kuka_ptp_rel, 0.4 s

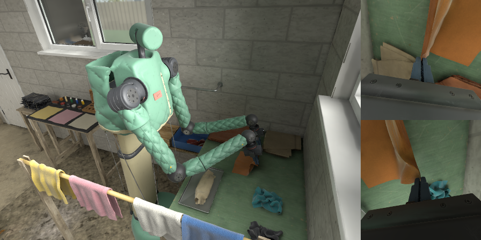R joints 23 -3 -41 90 -2 -92 -49, 741 150 933, 37 1 -93, 93 0 37, 2. L joints 7 9 7 104 11 -89 -94, 731 379 917, 37 0 -93, -93 0 -37, 3. Torso joints 943. Base. Camera 765 -1029 1974, -37 77 -53, 92 40 -6

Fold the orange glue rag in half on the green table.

R: PTP_REL {A1 2.36, A2 -0.74, A3 0.82, A4 -5.67, A5 0.92, A6 3.45, A7 -0.62}
R: GRIP(3.6)
L: PTP_REL {A1 2.12, A2 0.15, A3 -0.62, A4 -2.95, A5 -0.13, A6 0.92, A7 0.09}
L: GRIP(3.8)
